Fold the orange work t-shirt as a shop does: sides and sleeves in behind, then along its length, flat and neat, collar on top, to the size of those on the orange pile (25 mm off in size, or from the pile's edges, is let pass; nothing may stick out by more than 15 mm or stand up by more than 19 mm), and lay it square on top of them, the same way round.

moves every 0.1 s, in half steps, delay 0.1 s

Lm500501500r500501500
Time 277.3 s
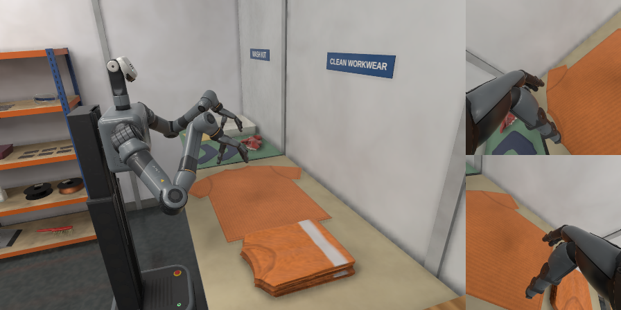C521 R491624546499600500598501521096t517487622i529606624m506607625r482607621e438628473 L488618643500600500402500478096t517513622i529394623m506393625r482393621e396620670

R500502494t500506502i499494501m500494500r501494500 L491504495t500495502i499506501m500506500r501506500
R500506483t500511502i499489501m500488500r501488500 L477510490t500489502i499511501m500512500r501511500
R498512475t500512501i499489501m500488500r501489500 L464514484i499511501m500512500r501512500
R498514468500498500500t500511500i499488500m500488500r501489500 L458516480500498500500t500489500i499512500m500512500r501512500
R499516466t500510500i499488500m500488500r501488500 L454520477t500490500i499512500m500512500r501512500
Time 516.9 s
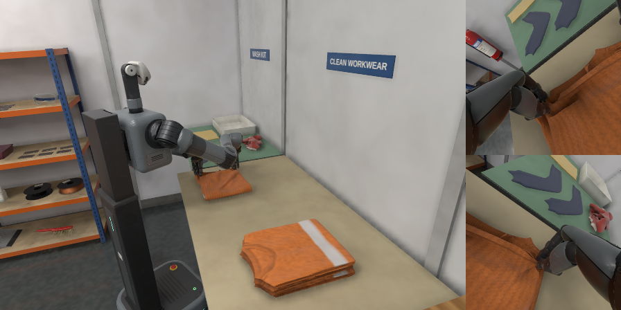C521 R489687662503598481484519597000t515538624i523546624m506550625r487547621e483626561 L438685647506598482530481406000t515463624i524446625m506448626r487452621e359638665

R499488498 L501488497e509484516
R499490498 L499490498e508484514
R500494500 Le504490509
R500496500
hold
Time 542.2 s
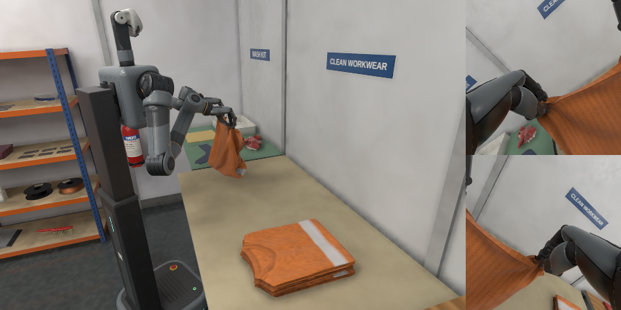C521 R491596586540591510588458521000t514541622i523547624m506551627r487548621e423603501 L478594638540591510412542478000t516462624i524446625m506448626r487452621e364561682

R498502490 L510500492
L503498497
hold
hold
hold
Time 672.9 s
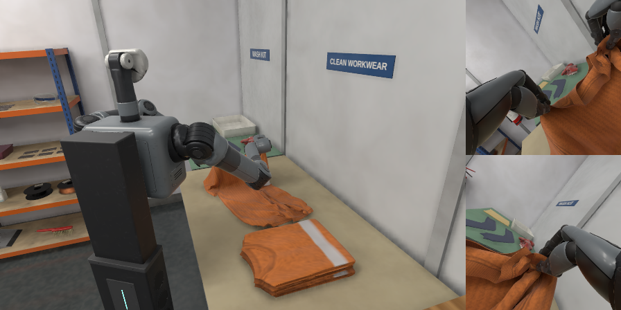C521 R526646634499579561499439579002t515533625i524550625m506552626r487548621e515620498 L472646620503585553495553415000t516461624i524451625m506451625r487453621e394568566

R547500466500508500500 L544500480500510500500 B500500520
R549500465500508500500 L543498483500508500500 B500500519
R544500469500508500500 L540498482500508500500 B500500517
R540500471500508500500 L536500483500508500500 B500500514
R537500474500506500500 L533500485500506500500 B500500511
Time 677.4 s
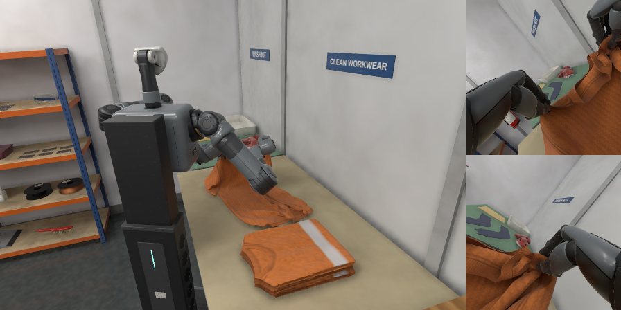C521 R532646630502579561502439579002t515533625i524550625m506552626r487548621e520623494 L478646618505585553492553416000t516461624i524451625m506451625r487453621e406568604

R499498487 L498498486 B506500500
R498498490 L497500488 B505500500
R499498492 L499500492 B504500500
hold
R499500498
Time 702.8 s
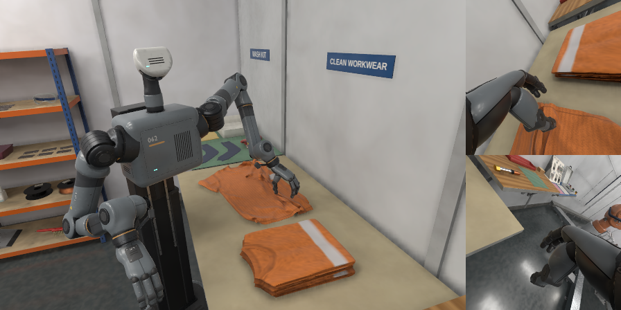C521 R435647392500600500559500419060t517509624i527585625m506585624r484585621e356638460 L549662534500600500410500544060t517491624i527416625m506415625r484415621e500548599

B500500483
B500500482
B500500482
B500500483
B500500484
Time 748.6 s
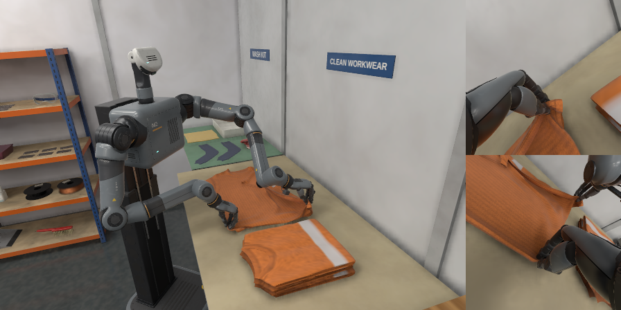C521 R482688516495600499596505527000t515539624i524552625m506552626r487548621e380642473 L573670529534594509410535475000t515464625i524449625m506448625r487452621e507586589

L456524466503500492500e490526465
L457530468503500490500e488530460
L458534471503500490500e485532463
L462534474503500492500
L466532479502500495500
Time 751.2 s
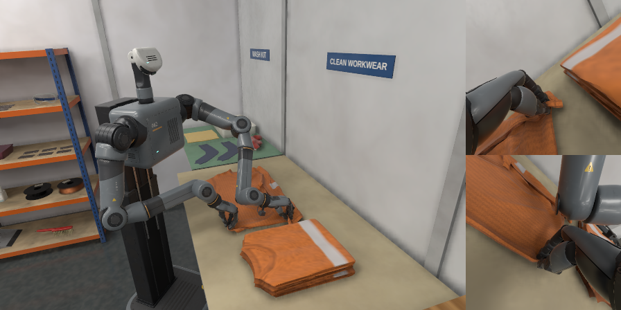C521 R482688516495600499596505527000t515539624i524552625m506552626r487548621e380642473 L552686524540591510412541476000t515464625i524449625m506448625r487452621e503597583

hold
hold
hold
L500502500499500507500t503479493i499510496m500505497r500498500
L498502501497500514500t502493497i500498500m500495499r499491501
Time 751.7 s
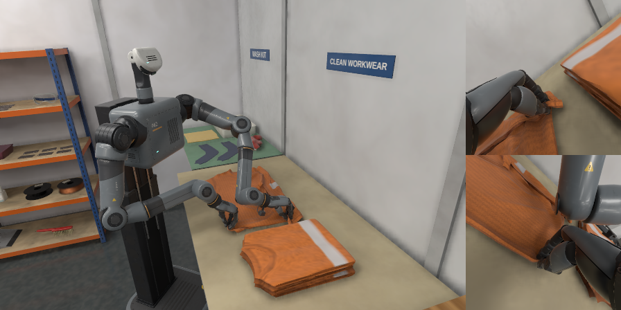C521 R482688516495600499596505527000t515539624i524552625m506552626r487548621e380642473 L552687524539591511412541476000t515464625i524449625m506448625r487452621e503597583

L496500501496500517500t502508498i501485500m500484500r498482501
L496500500495498515500t502514498i502482499m500487499r498478501e507484506
L496500500495498515500t501517499i502482499m500487500r499486499
L496500500495500515500t500509500i501492500
L496500500498500516500i500498500m500497500
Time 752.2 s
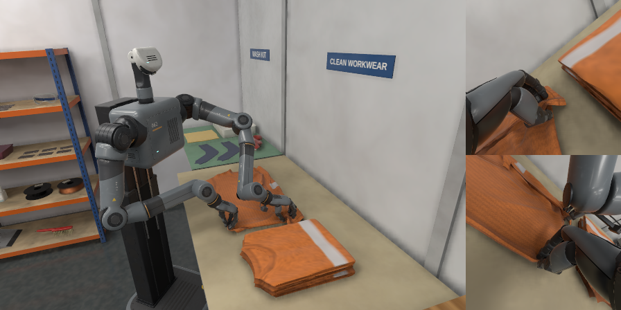C521 R482688516495600499596505527000t515539624i524552625m506552626r487548621e380642473 L551687524526596507407526474030t517477623i526429625m506431625r485430621e504593585

L493500499498500516500
L493500499495500515500
L494498500495500515500
L488498498495500515500
L483500496495500515500
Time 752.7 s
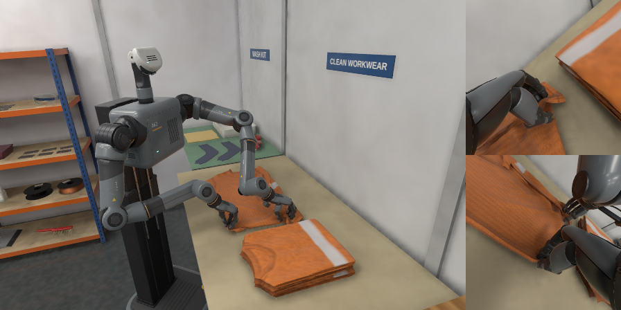C521 R482688516495600499596505527000t515539624i524552625m506552626r487548621e380642473 L548687523510599503404510473032t517478624i526429625m506429625r485429621e506591589

L481500497496500517500
L481500495498500516500
L483500496496500512500
L484498498497500510500
L487492499499500507500
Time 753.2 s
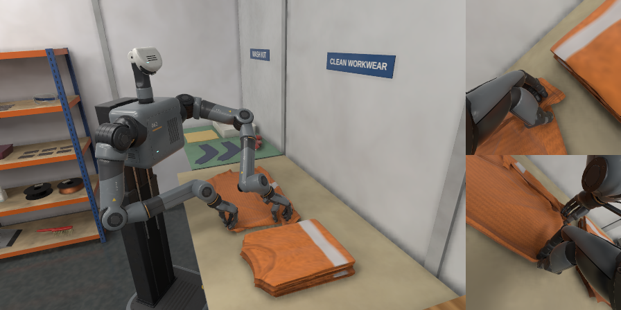C521 R482688516495600499596505527000t515539624i524552625m506552626r487548621e380642473 L543687522498600500404498473032t517478624i526429625m506429625r485429621e506590591

L491484499
L491478499
L493476499e505480502
L494474500
L494478500
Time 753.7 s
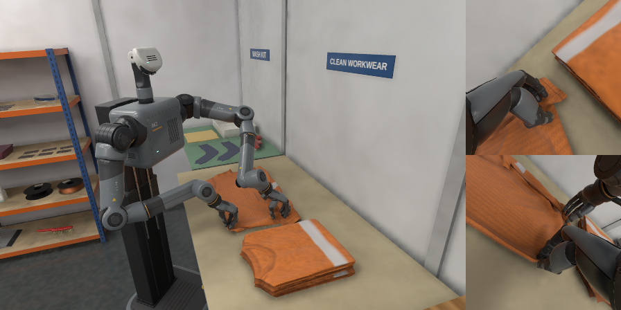C521 R482688516495600499596505527000t515539624i524552625m506552626r487548621e380642473 L541682522496600499404496473032t517478624i526429625m506429625r485429621e507587593

L496486500
hold
hold
hold
L497480508t500505500i500495500m500494500r499494500
L494462513501500497500t500506500i501494500m500493500r499493500
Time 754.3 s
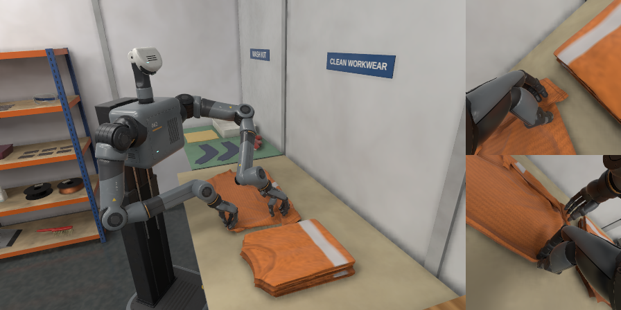C521 R482688516495600499596505527000t515539624i524552625m506552626r487548621e380642473 L540679522496600499404496473033t517478624i526429625m506429625r485429621e508584595

L495454515
L493454514501500497500m500498500r500498500
L493454514501500497500e503470518
L493454514501500497500e502470521
L494454513e501470519
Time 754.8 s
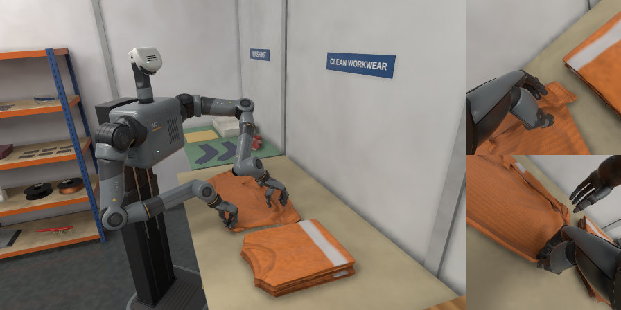C521 R482688516495600499596505527000t515539624i524552625m506552626r487548621e380642473 L538667526499600500404499473044t517484624i526423625m506422625r485422621e508576601

L495458515501500497500
L497474510
L499492503
hold
hold
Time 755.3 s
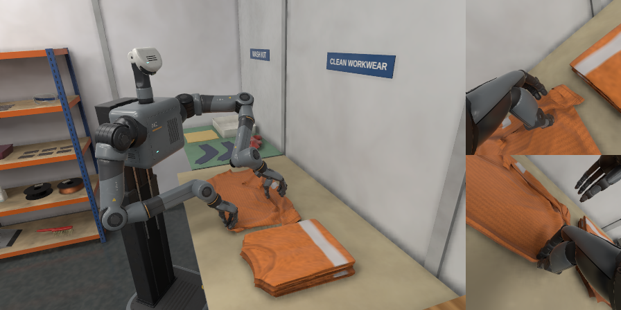C521 R482688516495600499596505527000t515539624i524552625m506552626r487548621e380642473 L537659529500600500404500473044t517484624i526423625m506422625r485422621e508573604

R501486504499500498500
R505470507499500496500
R506464509
R507464508501502497500
R507464508
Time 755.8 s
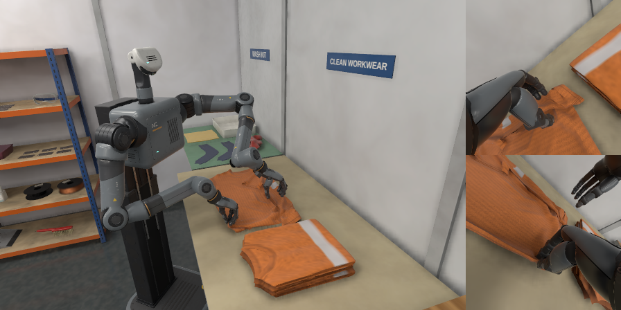C521 R483683517497600499596504527000t515539624i524552625m506552626r487548621e381642474 L537659528500600500404500473044t517484624i526423625m506422625r485422621e508573604

R507464508501500497500
R506464509
R506464509501500497500
R507464508
R507466508499500498500
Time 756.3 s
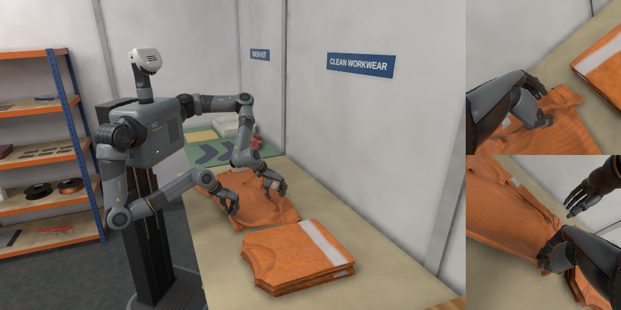C521 R485673520499600500596501527000t515539624i524552625m506552626r487548621e384643475 L537659528500600500404500473044t517484624i526423625m506422625r485422621e508573604

R504480505499500498500
hold
hold
hold
hold
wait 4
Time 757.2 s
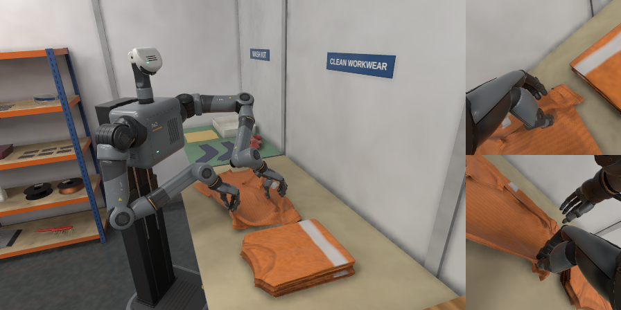C521 R486668521500600500596500526000t515539624i524552625m506552626r487548621e386643475 L537659528500600500404500473044t517484624i526423625m506422625r485422621e508573604

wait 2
R499512513
R498526527502500499500
R496532532
R497530529
R497532525
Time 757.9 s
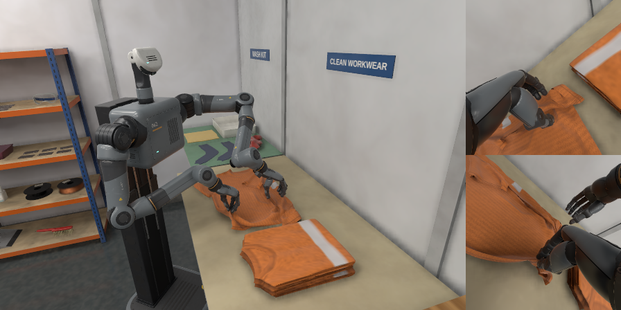C521 R485674526500600500596500526000t515539624i524552625m506552626r487548621e385644478 L537659528500600500404500473044t517484624i526423625m506422625r485422621e508573604

R496532523499500503500
R496532521500500504500
R498534522500500504500
R497534520499500507500
R498530516497500508500
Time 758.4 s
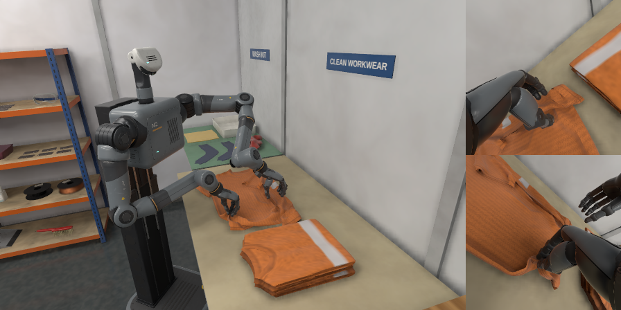C521 R484684533496600499596504526000t515539624i524552625m506552626r487548621e386645482 L537659528500600500404500473044t517484624i526423625m506422625r485422621e508573604

R499518509
R499506503
hold
hold
Rt504519493i499488495
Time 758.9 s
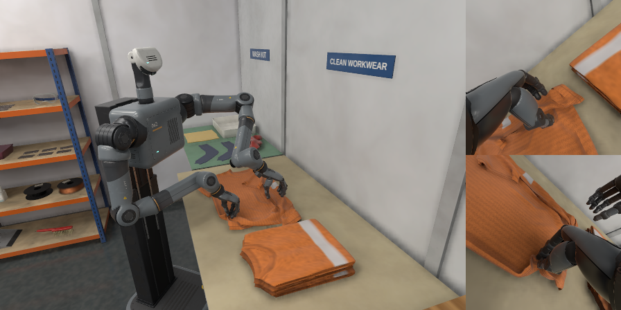C521 R484686534494600498596506526000t515539624i524552625m506552626r487548621e387645483 L537659528500600500404500473044t517484624i526423625m506422625r485422621e508573604

Rt503510496i500496498m500499497r499506500
Rt502494499i501510500m500512499r499516501
Rt502483500i502518501m500519499r498523500
Rt501480500i502520499m500515499
Rt500487500i501513499m500511499r499511499
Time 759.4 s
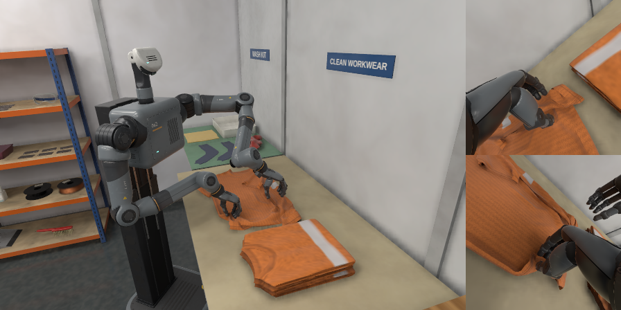C521 R484686534494600498596506526026t517525624i525568626m506568625r485569621e387645483 L537659528500600500404500473044t517484624i526423625m506422625r485422621e508573604

Rm500505500
Ri500501500
hold
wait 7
R500496500
R499480498
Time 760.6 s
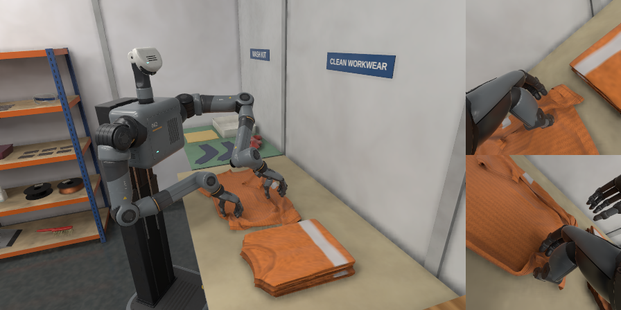C521 R484686534494600498596506526036t517520623i526573625m506573625r485573621e387645483 L537659528500600500404500473044t517484624i526423625m506422625r485422621e508573604

R499464496501500497500
R495462493
R494466490501498497500
R496470480500494496500
R497474467501490497500
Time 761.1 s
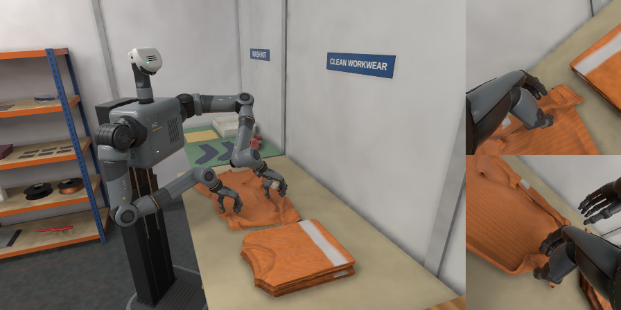C521 R483678532496600499596504527036t517520623i526573625m506573625r485573621e386645482 L537659528500600500404500473044t517484624i526423625m506422625r485422621e508573604

R499478449501484497500
R501480437501480497500
R502484436501478497500
R500490442501478497500
R500500451500478500500
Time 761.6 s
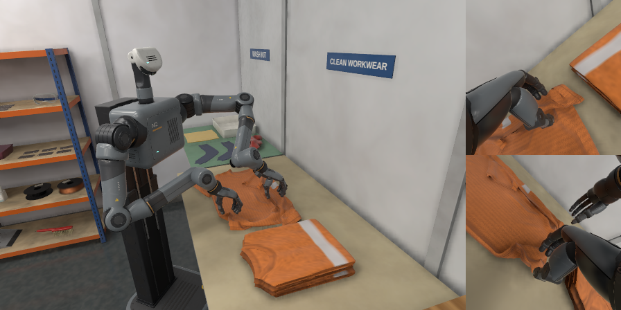C521 R483672519499600500591501541036t517520623i526573625m506573625r485573621e384641469 L537659528500600500404500473044t517484624i526423625m506422625r485422621e508573604

R501506459500478500500
R501512465500478500500
R501518470500478500500
R500512483500486500500
R500504494
